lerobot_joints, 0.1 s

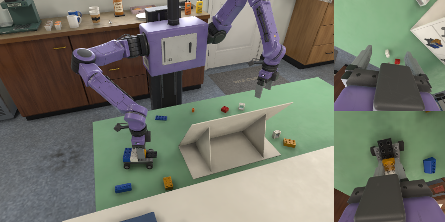R joints 108 59 53 96 -59 -80 -13, 515 -340 56, 0 1 -100, 93 -37 0, 31. L joints 158 14 -5 115 -4 -49 39, 448 320 162, 1 0 -100, 39 -92 0, 94. Torso joints 655. Base. Camera 1169 -444 787, -75 26 -62, 35 94 -3
{"right_j1.pos": 108.4, "right_j2.pos": 59.0, "right_j3.pos": 52.5, "right_j4.pos": 95.7, "right_j5.pos": -59.2, "right_j6.pos": -79.9, "right_j7.pos": -13.3, "right_grip.pos": 33, "left_j1.pos": 158.0, "left_j2.pos": 14.4, "left_j3.pos": -5.0, "left_j4.pos": 115.2, "left_j5.pos": -4.5, "left_j6.pos": -49.1, "left_j7.pos": 38.6, "left_grip.pos": 100, "t1.pos": 654.5, "forward.pos": 0.0, "left.pos": 0.0, "turn_left.pos": 0.0}

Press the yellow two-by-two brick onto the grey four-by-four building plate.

{"right_j1.pos": 107.5, "right_j2.pos": 58.7, "right_j3.pos": 52.4, "right_j4.pos": 94.8, "right_j5.pos": -58.9, "right_j6.pos": -79.3, "right_j7.pos": -14.2, "right_grip.pos": 21, "left_j1.pos": 157.6, "left_j2.pos": 14.2, "left_j3.pos": -4.7, "left_j4.pos": 114.8, "left_j5.pos": -4.2, "left_j6.pos": -49.4, "left_j7.pos": 38.8, "left_grip.pos": 100, "t1.pos": 653.8, "forward.pos": 0.2, "left.pos": 0.0, "turn_left.pos": 0.0}
